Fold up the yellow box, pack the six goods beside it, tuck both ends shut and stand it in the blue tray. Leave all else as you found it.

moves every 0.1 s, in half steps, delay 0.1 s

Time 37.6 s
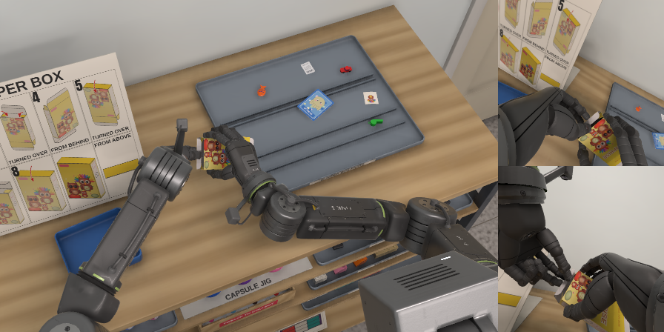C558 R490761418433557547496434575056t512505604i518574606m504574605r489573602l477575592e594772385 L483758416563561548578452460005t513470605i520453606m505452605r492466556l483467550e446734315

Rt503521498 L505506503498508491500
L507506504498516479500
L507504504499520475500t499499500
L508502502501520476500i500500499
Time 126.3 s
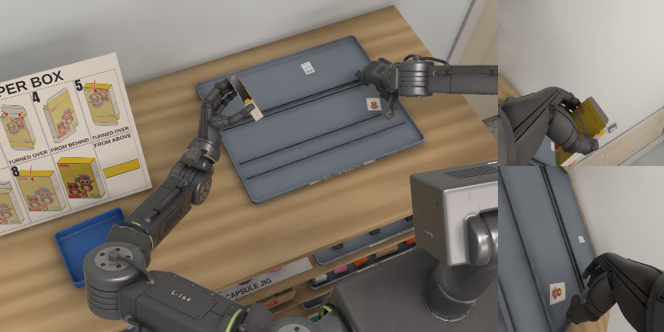C558 R581786478521594528422499562020t514517591i514562592m505537562r492534555l482533550e653716420 L505751446583464542546504412056t513494604i517426606m503426605r489426602l477429592e456740344

R504498489498428500500e529510485
R504498491498428500500
R504498491500430500500
R504504493502434502500
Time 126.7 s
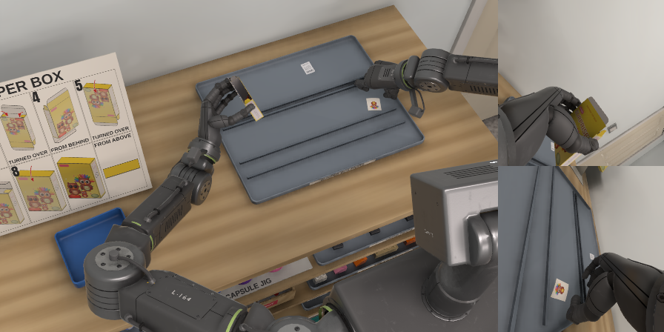C558 R582786477510594532404500529020t514517591i514562592m505537562r492534555l482533550e657717418 L505751446583464542547504412056t513494604i517426606m503426605r489426602l477429592e456740344

R502510492502442502500
R501512494500460500500
R501506496500480500500
hold
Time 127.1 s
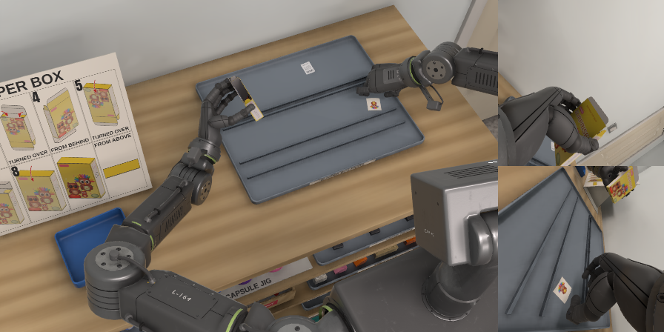C558 R582788476499594534400500499020t514517591i514562592m505537562r492534555l482533550e658722417 L505751446583464542547504412056t513494604i517426606m503426605r489426602l477429592e456740344

hold
hold
Lt501477498r500504499
hold
hold
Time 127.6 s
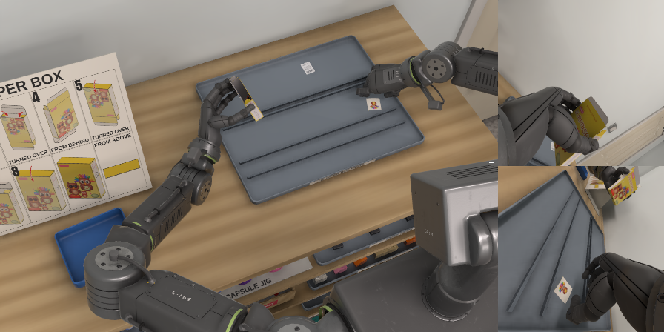C558 R582788476499594534400500498020t514517591i514562592m505537562r492534555l482533550e658722417 L505751446583464542547504412056t513494604i517426606m503426605r489427602l477429592e456740344

hold
hold
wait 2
R499498496
hold
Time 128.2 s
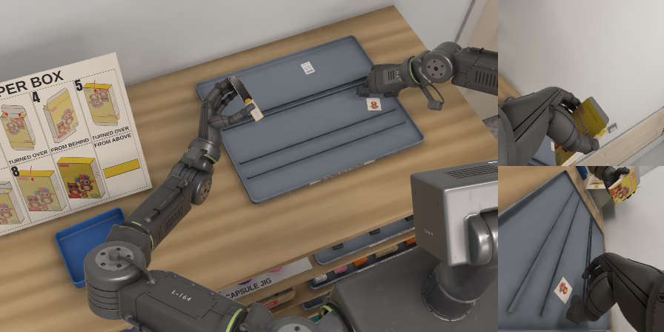C558 R582788476499594534400500498020t514517591i514562592m505537562r492534555l482533550e658722417 L505751446583464542547504412056t513494605i517426606m503426605r489427601l477429592e456740344

hold
hold
R502522498500498502500
R506542499501498506500
R506546499
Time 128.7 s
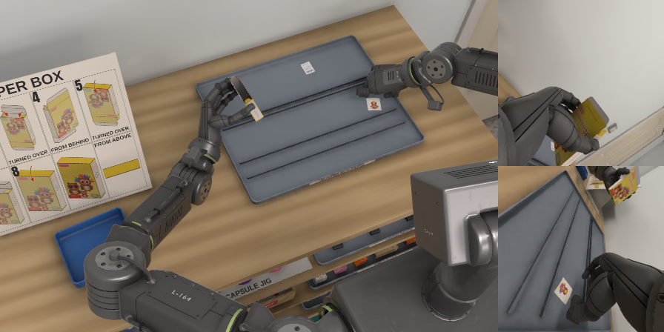C558 R582788476499594534400500498020t514517591i514562592m505537562r492534555l482533550e658723417 L505751446583464542547504412056t513494605i517426606m503426605r489427601l477429592e456740344

R504532499
R501516496
hold
hold
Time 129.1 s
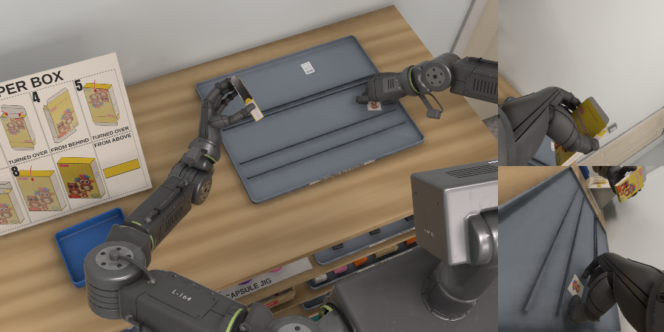C558 R582795476496594534400497497020t514517591i514562592m505537562r492534555l482533550e658727417 L505751446583464542547504412056t513494605i517426606m503426605r489427601l477429592e456740344

hold
R500498498
Lt499477497r500504500
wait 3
R500500498
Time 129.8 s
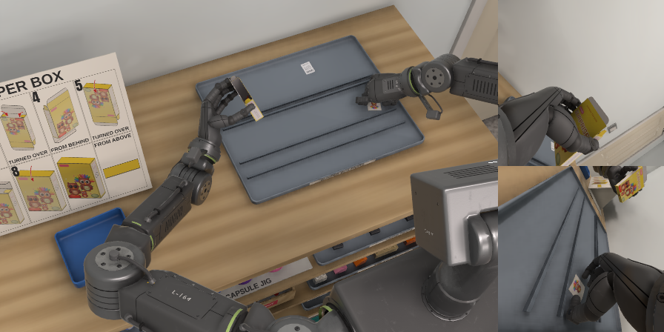C558 R582795476496594534400497497020t514517591i514562592m505537562r492534555l482533550e658727417 L505751446583464542547504412056t513494605i517426606m503426605r489427601l477429592e456740344

hold
R500502498
hold
hold
R498500498
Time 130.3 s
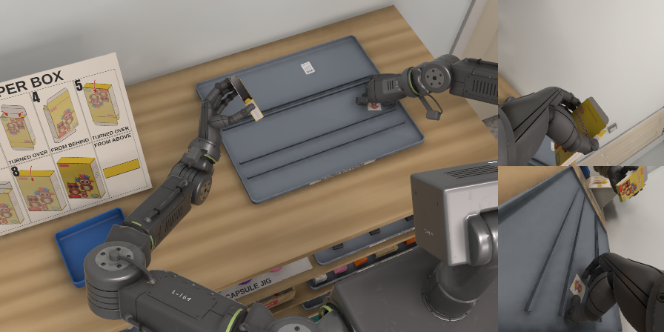C558 R582796476496594534400497497020t514516591i514562592m505537562r492534555l482533550e658727417 L505751446583464542547504412056t513494605i517426606m503426605r489427601l477429592e456740344

R498502498
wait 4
R500500498498500498500
hold
hold
Rt500501500
